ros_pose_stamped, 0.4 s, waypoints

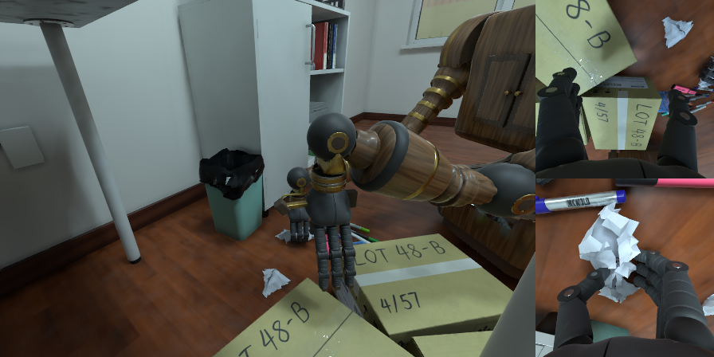R 636 -171 19, 0 0 -100, 8 100 0, 36, tips 0 -31 145, 23 20 147, 0 23 148, -23 20 147. L 659 173 249, 0 0 -100, 0 -100 0, 126, tips 0 76 145, 23 -74 147, 0 -74 147, -23 -74 147. Camera 791 537 585, -7 -91 -41, -99 10 -5
right_pose: {position: {x: 0.6362, y: -0.1711, z: 0.0187}, orientation: {x: -0.042, y: -0.999, z: -0.002, w: 0.001}}
right_gripper: {position: 0.0362}
right_thumb: {thumb_x: 0.0000, thumb_y: -0.0309, thumb_z: 0.1454}
right_index: {index_x: 0.0230, index_y: 0.0195, index_z: 0.1470}
right_middle: {middle_x: 0.0000, middle_y: 0.0231, middle_z: 0.1476}
right_ring: {ring_x: -0.0230, ring_y: 0.0202, ring_z: 0.1470}
left_pose: {position: {x: 0.6594, y: 0.1726, z: 0.2486}, orientation: {x: -1.000, y: -0.001, z: -0.001, w: 0.000}}
left_gripper: {position: 0.1261}
left_thumb: {thumb_x: 0.0000, thumb_y: 0.0758, thumb_z: 0.1449}
left_index: {index_x: 0.0230, index_y: -0.0741, index_z: 0.1465}
left_middle: {middle_x: 0.0000, middle_y: -0.0741, middle_z: 0.1465}
left_ring: {ring_x: -0.0230, ring_y: -0.0741, ring_z: 0.1465}

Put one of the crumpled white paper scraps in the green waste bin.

right_pose: {position: {x: 0.6358, y: -0.1714, z: 0.0179}, orientation: {x: -0.043, y: -0.999, z: -0.001, w: 0.001}}
right_gripper: {position: 0.0180}
right_thumb: {thumb_x: 0.0000, thumb_y: -0.0222, thumb_z: 0.1450}
right_index: {index_x: 0.0230, index_y: 0.0103, index_z: 0.1466}
right_middle: {middle_x: 0.0000, middle_y: 0.0136, middle_z: 0.1467}
right_ring: {ring_x: -0.0230, ring_y: 0.0108, ring_z: 0.1465}
left_pose: {position: {x: 0.6595, y: 0.1726, z: 0.2483}, orientation: {x: -1.000, y: -0.001, z: -0.001, w: 0.000}}
